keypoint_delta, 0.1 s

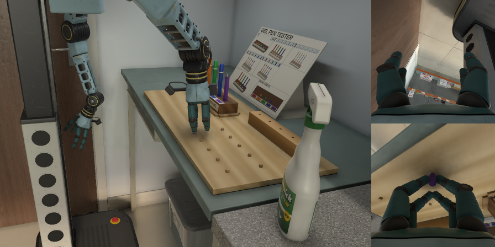R 61 369 842, 14 99 -2, 12 0 99, 9, tips 18 -13 131, 19 11 131, -19 5 131, -19 -7 130. L -499 680 1343, -51 86 -8, 55 25 -79, 112, tips 19 66 131, 19 -66 131, -19 -66 131, -19 66 131. Base. Camera 1323, 2 40 92, 100 -5 0

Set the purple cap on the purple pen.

R500497500501500509499500492t500508497i500488494m500489494r500511495 L500500500r500500500 B500500500
